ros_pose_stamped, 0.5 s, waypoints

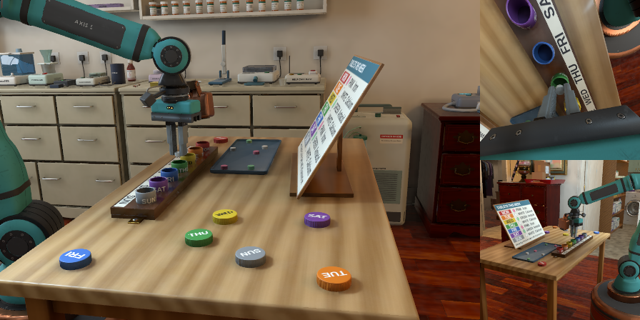R 440 -8 834, 0 0 -100, -87 50 0, 16. Camera 489 -1068 1091, 9 96 -26, 99 -10 -3
pose: {position: {x: 0.4403, y: -0.0078, z: 0.8344}, orientation: {x: 0.500, y: -0.866, z: -0.001, w: 0.002}}
gripper: {position: 0.0165}

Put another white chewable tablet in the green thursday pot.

pose: {position: {x: 0.4399, y: -0.0070, z: 0.8198}, orientation: {x: 0.500, y: -0.866, z: -0.001, w: 0.002}}
gripper: {position: 0.0116}
